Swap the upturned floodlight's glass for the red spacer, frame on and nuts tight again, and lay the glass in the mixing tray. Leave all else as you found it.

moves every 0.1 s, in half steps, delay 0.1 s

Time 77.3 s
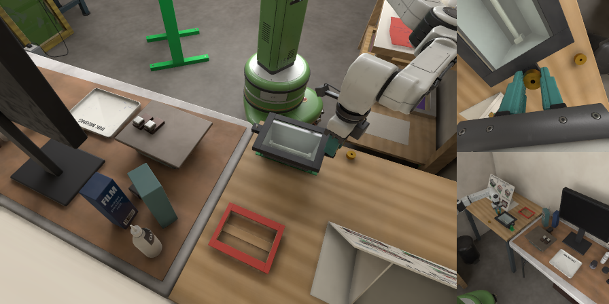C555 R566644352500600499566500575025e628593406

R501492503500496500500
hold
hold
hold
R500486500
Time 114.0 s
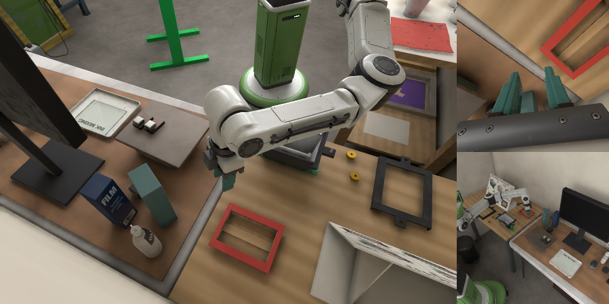C555 R495647328493599492539495408036e575595361

R579518449504596487500
R571524453506592489500e526504498
R566540458504572493500e526510498
R561552459503548497500
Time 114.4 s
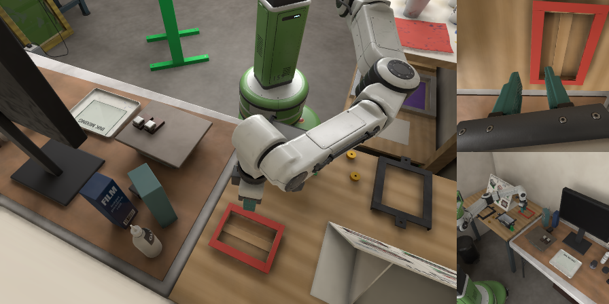C555 R511651317499600499473499404036e582597360

R538538474501526498500
R513514492
hold
hold
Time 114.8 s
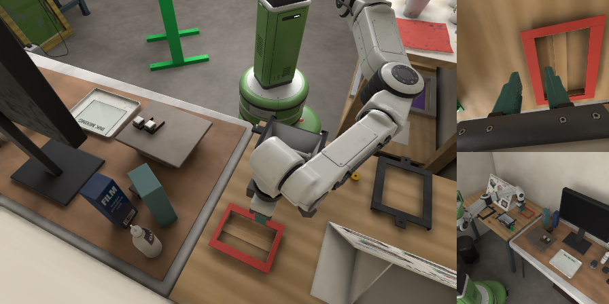C555 R518658313500600500458500409036e586600360

hold
hold
R498496499
hold
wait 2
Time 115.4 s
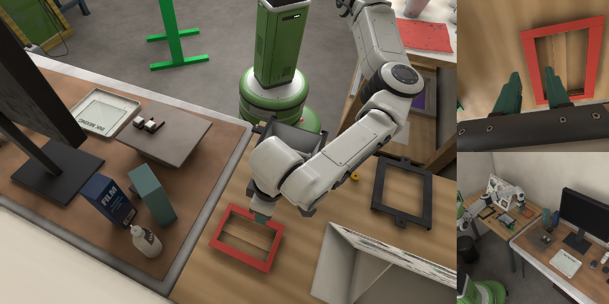C555 R518658313500600500458499409036e586600360

R497532501
R495560503503500499500
R495562503
R498540499500500500500
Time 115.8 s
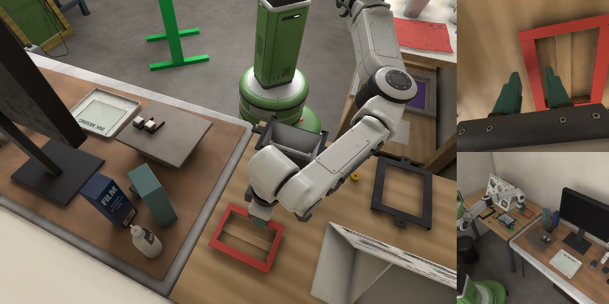C555 R517666313500600501458501409036e585603361

R500520500
R500506500
hold
R500498500500500500464
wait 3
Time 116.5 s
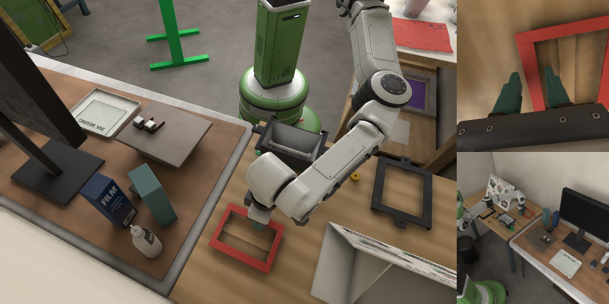C555 R517669313500600501458501409036e584606361

hold
hold
hold
hold
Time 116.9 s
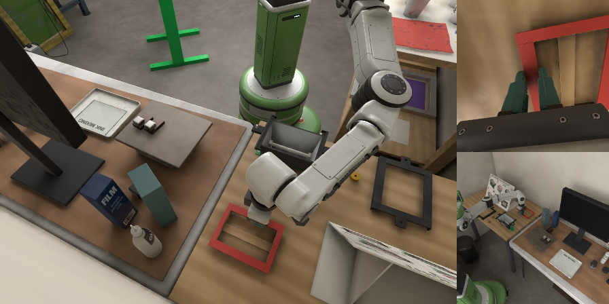C555 R517669313500600501458501409020e584606361

hold
hold
R500484500
R499462502
R501432504e512462495
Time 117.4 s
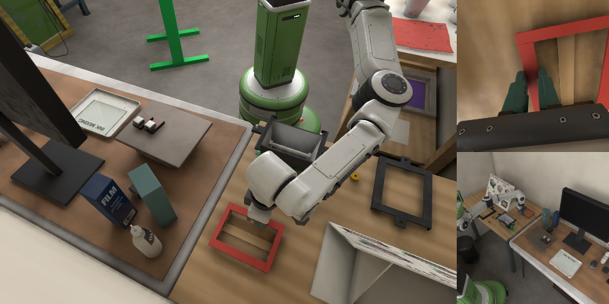C555 R517667313500600501458501409019e584606361

R505412510e515448492
R510408522
R514422536
R520438550
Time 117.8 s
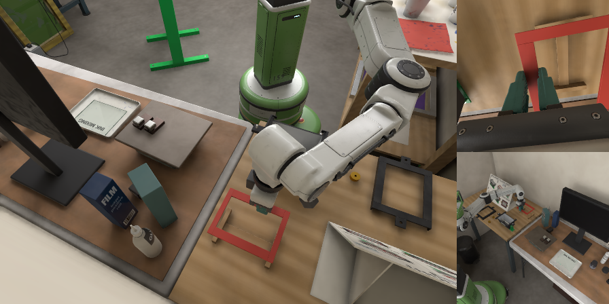C555 R518650316500600500458500409019e587597360

R526452563
R532466579
R536480591e570498505
R540490601
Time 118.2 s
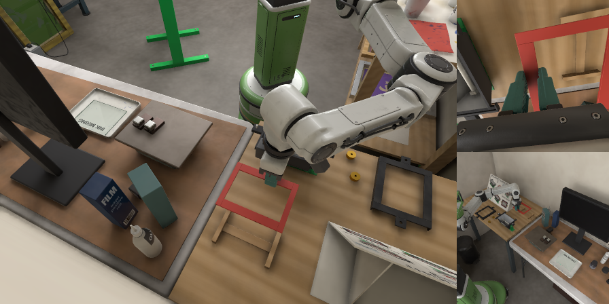C555 R524641331500600500458500409019e599594360

R542494606502498501500
R542496607
R542496607e557488512
R542498607e553470512
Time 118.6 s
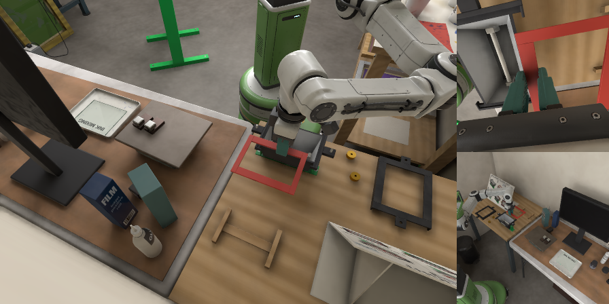C555 R533640353500600500459500409019e612595361

R544498608e544478512
R542496607
R540498601
R524498564
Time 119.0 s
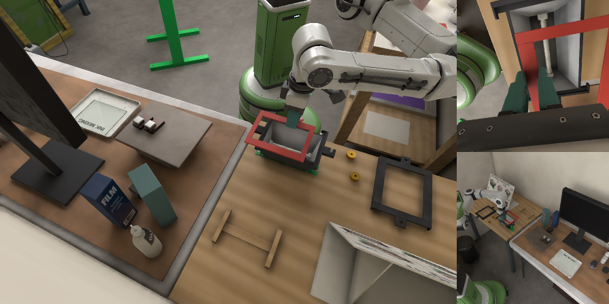C555 R542639375500600500459500409019e622591364

hold
R499500504
hold
R501500498
R512504489
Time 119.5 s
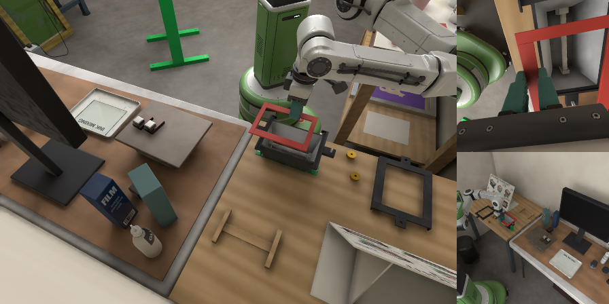C555 R544639381500600501459501409019e624592365

R522510478497498501500
R527514475
R524514478
R516514484
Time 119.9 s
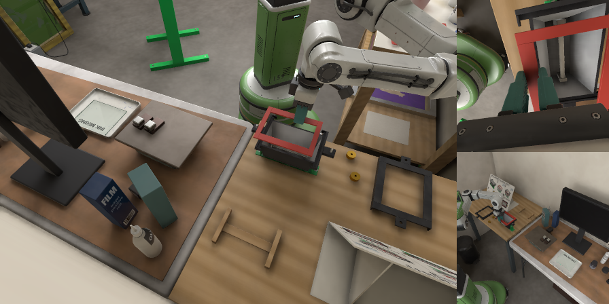C555 R548641377500600500459500409019e629594367

R509512490
R503512497
R500512500
R500514500
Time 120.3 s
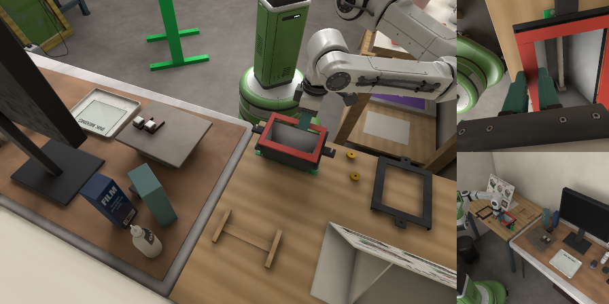C555 R550644374499600500459499409019e632596368

R500514500
R500512500
R500510500
R499508502
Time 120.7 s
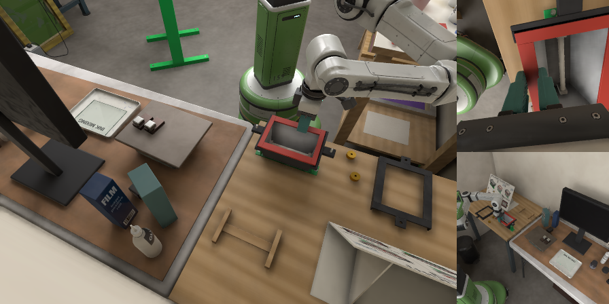C555 R550647374499600500459499409019e632598368

R499506502
hold
hold
R499492502
R499480504e495480496
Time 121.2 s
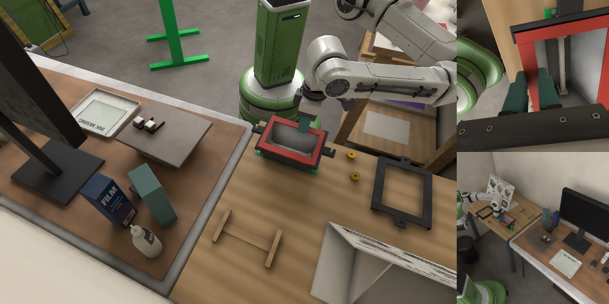C555 R550647374499600500459499409019e633598369

R489470513e486476491
R481470521e476478488
R475470528e469480486
R476470528
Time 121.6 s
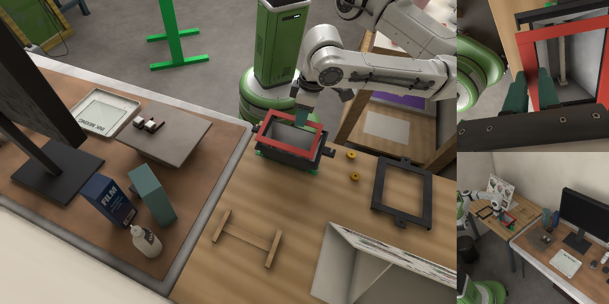C555 R548642377500600499459499409019e630594367

R483482520
hold
hold
hold
hold
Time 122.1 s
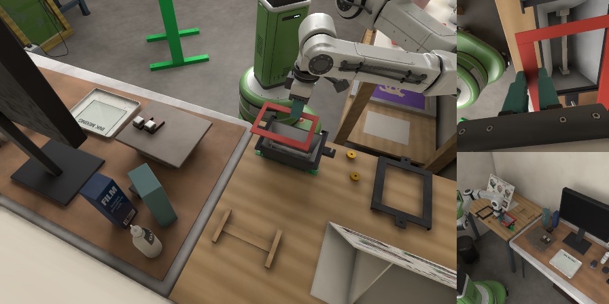C555 R545639381500600500459499409019e625592365

hold
R501500498
hold
R500500500
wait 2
R510506488
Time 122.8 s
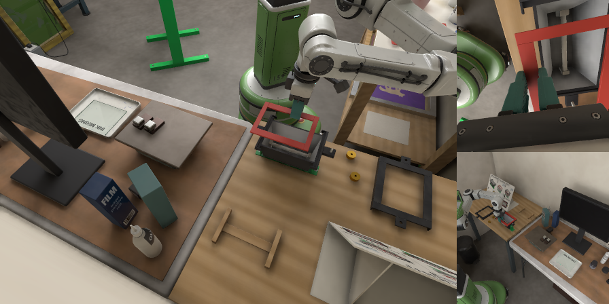C555 R545639381500600500459499409019e625592365

R520512475
R525514472501500498500
R520512477
R514512483
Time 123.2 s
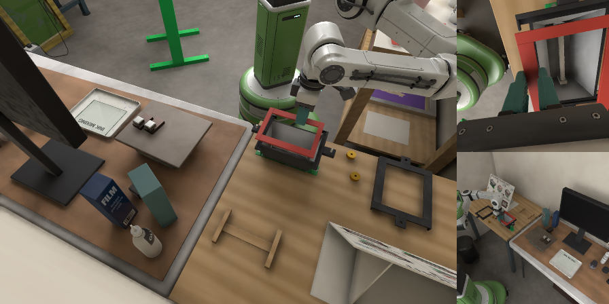C555 R549641376500600500459500409019e629594367

R509514490
R504514495
R501514498
R500512500
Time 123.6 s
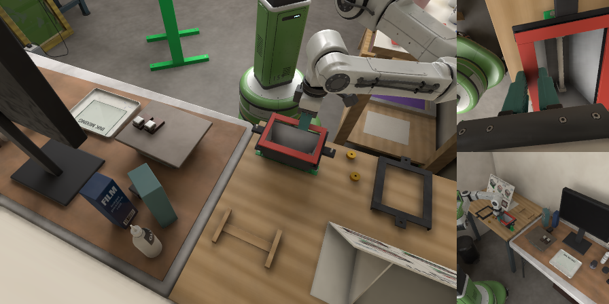C555 R550644374501600500459500409019e632596368

R499512502
R499512502
R500512500
hold
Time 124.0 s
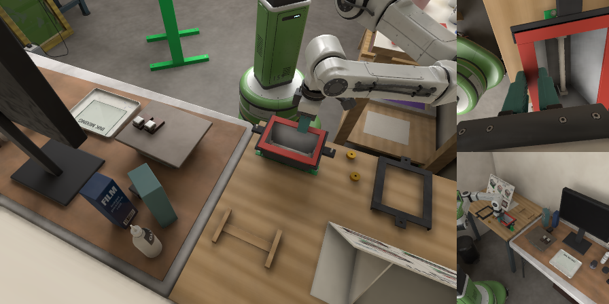C555 R550647374501600500459500409019e632597368

R500502500
hold
hold
R499502502500500500519
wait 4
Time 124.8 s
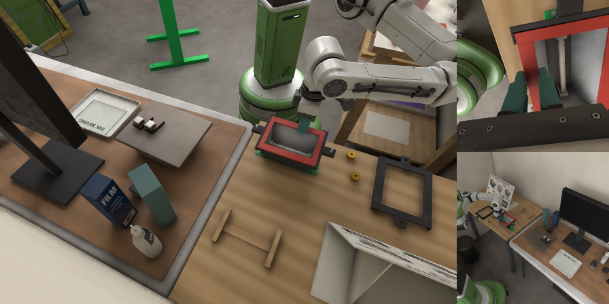C555 R550648374501600500459500409025e632598368

R500498500
hold
hold
hold
R500456500e497466497
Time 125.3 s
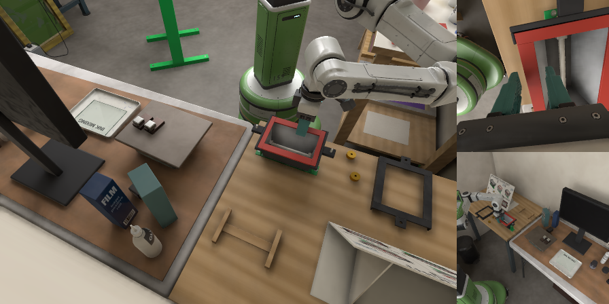C555 R550648374500600500459500409038e632598368

R506418495500496500500
R529424482500476500500e531434514
R555456465500454500500e555436532
R576480451500436500500e576464545
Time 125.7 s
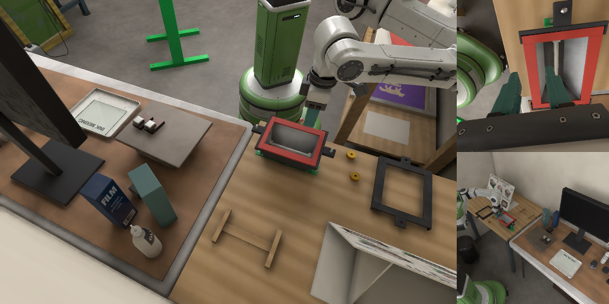C555 R554635372501600500470500405038e634589369

R584494445500428500500e577488549
R590500442500424500500e574502551
R590500442500424500500e566502550
R592500441500424500500e556498549
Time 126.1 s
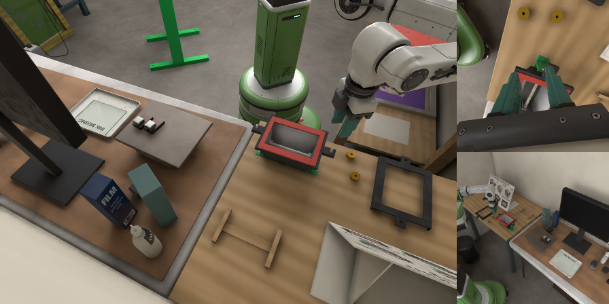C555 R572634360500600500522500402038e650584379

R591502443500424500500e548498547
R587502444498424499500e543498543
R582506446498426499500e533498536
R571522453500430500500e523506526
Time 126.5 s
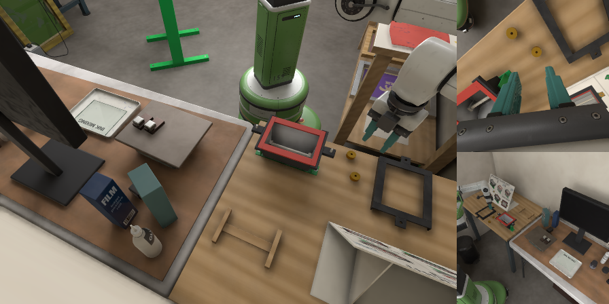C555 R591634348500600500571500429038e661584389

R560538462500438500500
R544554472500462500500
R529570482
R516586490
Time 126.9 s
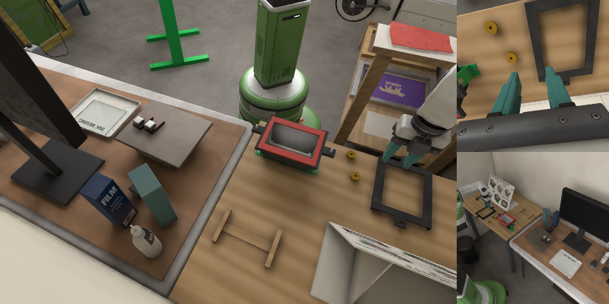C555 R603643340500600501591501459038e665588394

R508590496498500499500e499544502
R501560498e499528502
R500522500
hold
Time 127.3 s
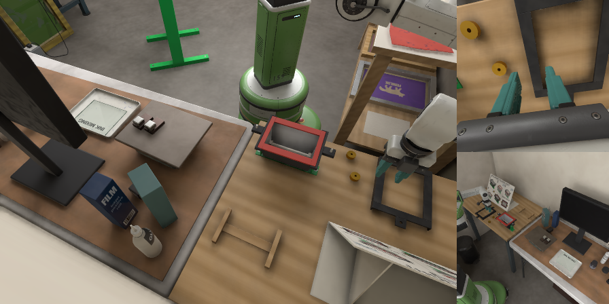C555 R604658339500600500591500459038e666597394

hold
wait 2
R497498501
R497496501
hold
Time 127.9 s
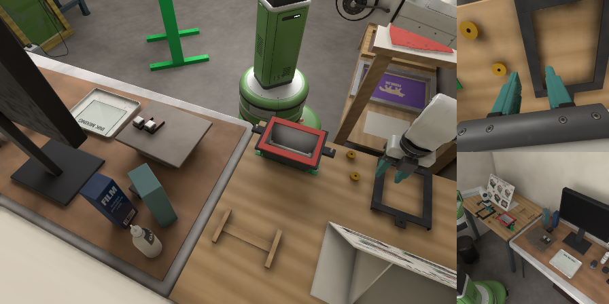C555 R604658339500600500591500459038e666597395

hold
R500500500
hold
R501518498
R503550499
R503564499
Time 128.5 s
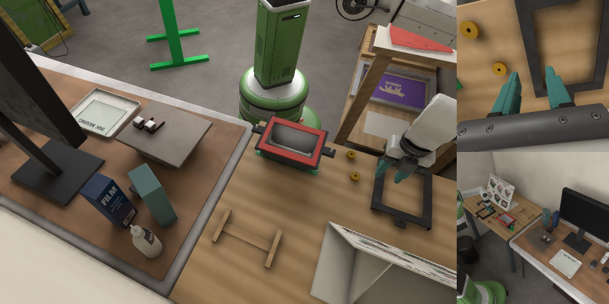C555 R604659339500600500591500459038e666598394

R502552501
R502530501
R500514500
hold
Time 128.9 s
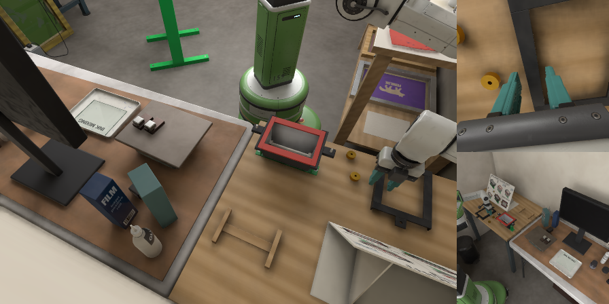C555 R604670339500600500591500459038e665605395

hold
R500498500500502500462
hold
hold
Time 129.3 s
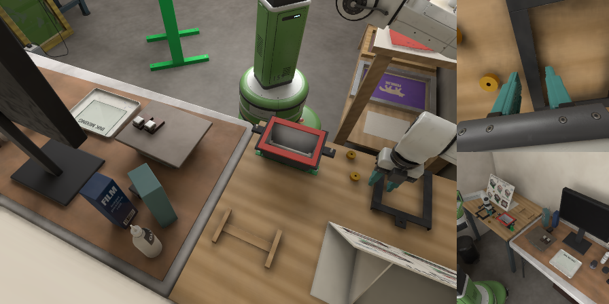C555 R604671339500600500591500459038e665605395

hold
hold
hold
hold
